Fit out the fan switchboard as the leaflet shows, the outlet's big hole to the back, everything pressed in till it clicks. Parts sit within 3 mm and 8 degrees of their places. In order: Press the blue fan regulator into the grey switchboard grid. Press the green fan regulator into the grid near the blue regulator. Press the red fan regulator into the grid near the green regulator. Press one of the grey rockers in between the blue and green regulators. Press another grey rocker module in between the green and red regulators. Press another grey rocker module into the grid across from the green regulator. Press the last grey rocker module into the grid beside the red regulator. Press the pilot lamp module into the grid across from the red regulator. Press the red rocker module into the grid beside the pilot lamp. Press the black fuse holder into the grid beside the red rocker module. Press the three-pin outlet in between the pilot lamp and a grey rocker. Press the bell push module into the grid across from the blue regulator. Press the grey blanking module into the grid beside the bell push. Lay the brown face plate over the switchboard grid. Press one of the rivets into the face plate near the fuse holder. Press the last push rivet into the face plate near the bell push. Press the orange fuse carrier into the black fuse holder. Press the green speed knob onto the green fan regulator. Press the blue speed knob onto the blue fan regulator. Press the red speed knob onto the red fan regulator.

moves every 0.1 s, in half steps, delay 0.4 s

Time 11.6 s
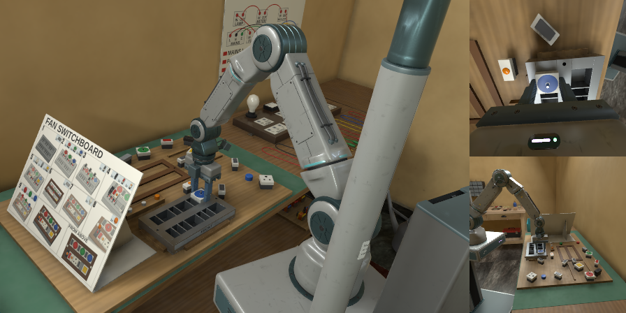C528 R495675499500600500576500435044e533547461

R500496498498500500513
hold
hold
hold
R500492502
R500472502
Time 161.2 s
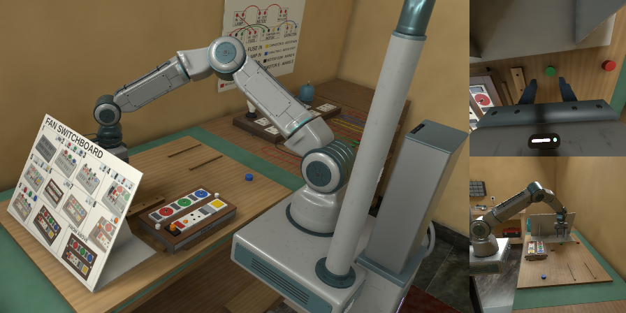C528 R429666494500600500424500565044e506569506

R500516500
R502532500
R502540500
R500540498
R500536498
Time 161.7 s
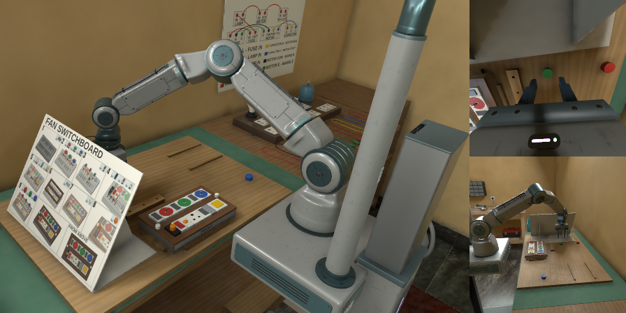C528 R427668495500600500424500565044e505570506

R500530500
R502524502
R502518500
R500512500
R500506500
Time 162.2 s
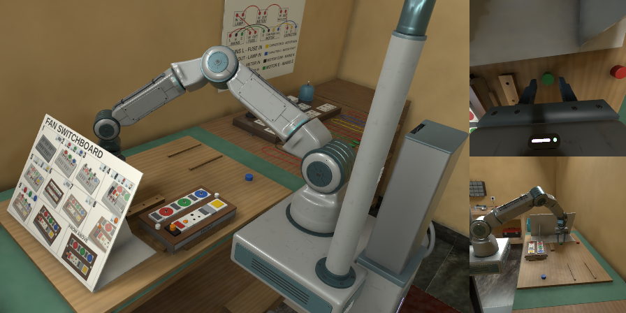C528 R427678495500600500424500565044e502575506

hold
R500502500500500500460
R500500500500500500460
R500500500500500500470
hold
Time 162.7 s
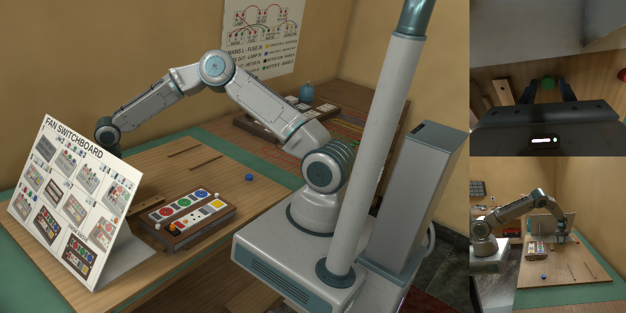C528 R427682495500600500424500565044e501577507

R500496500
R500476500
R504454500
R514432498e528458507
R530422497
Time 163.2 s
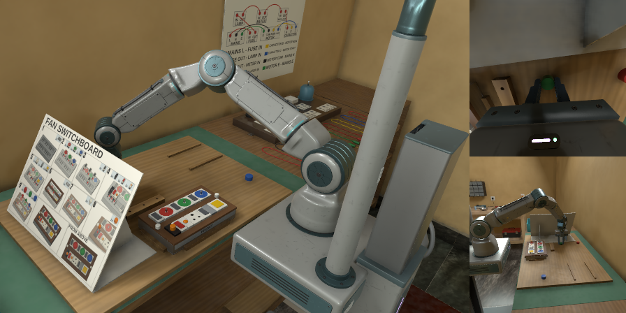C528 R427683495500600500424500565027e501577506

R556430493
R580444487
R594460486
R600472486
R602484486498500498500
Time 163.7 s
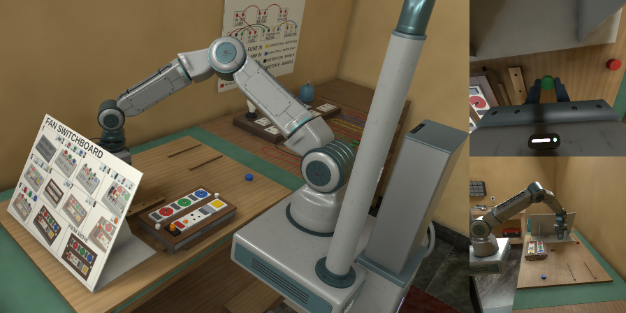C528 R432667494499600500424499565027e507568507

R602492484
R602500486
R600506486
R588514486
R572520489e528482495
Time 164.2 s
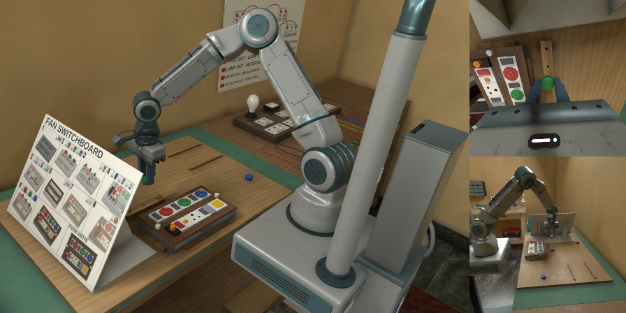C528 R458659491499600500424499565027e525549506

R550526493
R532528497
R514518496
R504506498
hold
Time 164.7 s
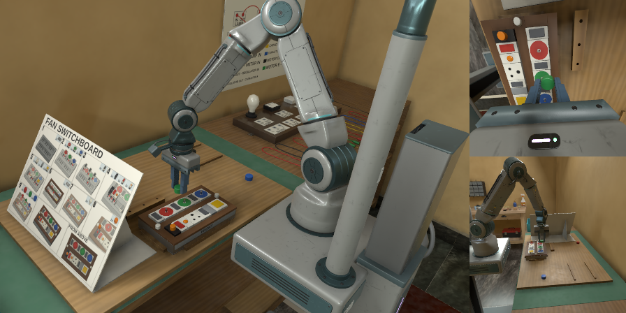C528 R481663487500600500424500565027e537538502

hold
R500506502
R502512502
R502514500
R500514500
R500514500
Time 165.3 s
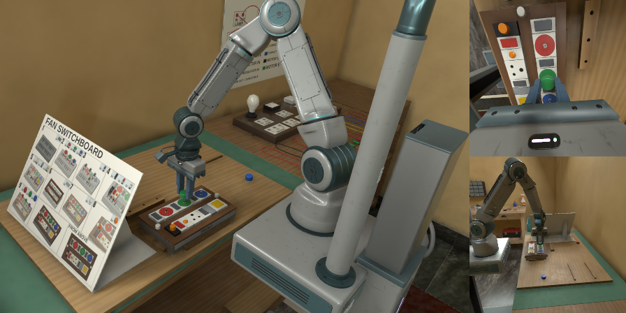C528 R484666487500600500424500565027e537539502

R500514500
R500512500
R500512500
R502514500
R502518500
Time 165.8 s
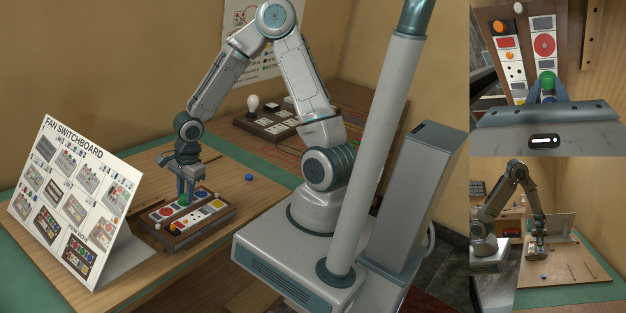C528 R484670487500600500424500565027e534540503

R502518500
hold
hold
hold
R502506500
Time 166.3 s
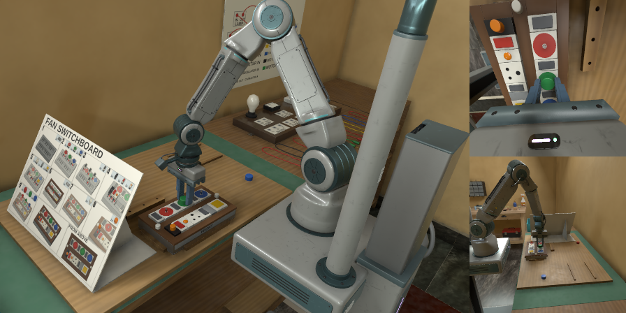C528 R484671487499600500424499565027e533541503

R502498500
R502496500
hold
hold
R502496500500500500510
R502496500500500500508
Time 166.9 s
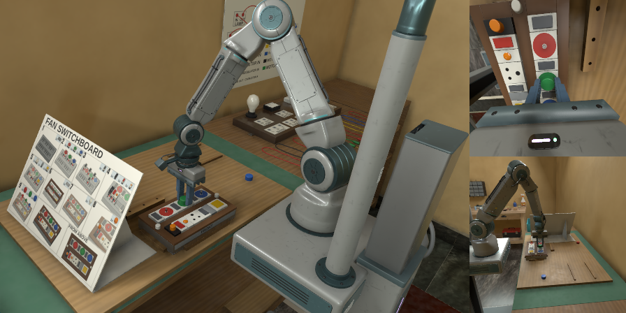C528 R484672487500600500424500565027e533541503

hold
hold
R500488502
R502466504
R516456518500502500500
R539462545500506500500
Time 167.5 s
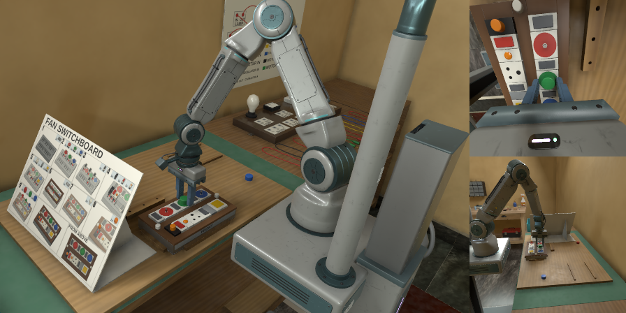C528 R484671487499600500424500565035e533541503

R557474567500508500509
R565482577500508500500
R567490579500510500500
R569494581500512500500
R571498581500512500500e562496517
